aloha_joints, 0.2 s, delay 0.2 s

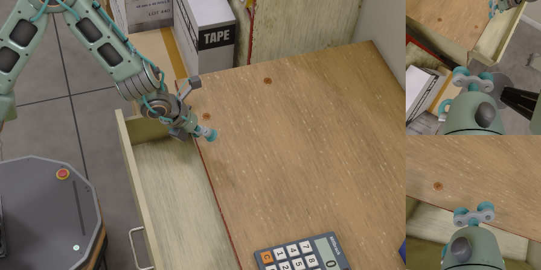R joints 145 -9 -21 123 -21 13 136, 565 -314 52, 60 -5 -80, 50 -75 43, 40. L joints 145 31 57 113 30 -30 116, 494 47 217, 20 -55 -81, -96 -28 -4, 40. Torso joints 604. Camera 298 -1190 1254, 17 58 -80, 96 -28 1
[2.523, 0.539, 1.000, 1.967, 0.516, -0.521, 2.024, 1.00, 2.534, -0.162, -0.374, 2.146, -0.364, 0.221, 2.368, 1.00, 0.604]

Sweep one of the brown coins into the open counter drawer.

[2.523, 0.539, 1.000, 1.968, 0.515, -0.520, 2.024, 1.00, 2.558, -0.159, -0.173, 2.140, -0.245, 0.237, 2.365, 1.00, 0.604]
